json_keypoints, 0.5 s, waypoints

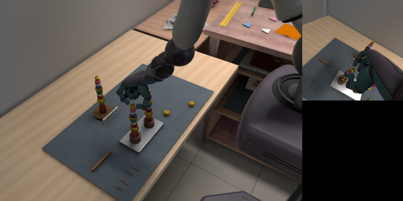R 461 142 940, -4 25 -97, 99 14 -1, 12, tips 17 27 106, 17 66 108, 6 43 69, -10 41 60, -22 40 54. Base. Camera 60 566 1512, 45 -58 -68, -79 -61 -1
{"arm": {"points": [466.4, 111.9, 1055.8, 445.3, 139.3, 939.8, 477.5, 143.9, 939.6], "thumb": [17.2, 27.2, 106.3], "index": [17.4, 66.0, 107.6], "middle": [6.4, 43.2, 69.0], "ring": [-9.9, 41.4, 59.8], "little": [-21.8, 40.2, 54.2]}, "base": [0.0, 0.0, 0.000]}

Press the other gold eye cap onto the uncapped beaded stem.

{"arm": {"points": [456.2, 106.8, 1075.7, 439.2, 128.0, 957.7, 471.5, 128.0, 957.5], "thumb": [17.2, 27.5, 106.3], "index": [17.0, 66.0, 107.5], "middle": [6.4, 43.2, 74.0], "ring": [-9.9, 41.3, 64.8], "little": [-21.3, 39.4, 58.3]}, "base": [0.0, 0.2, 0.000]}
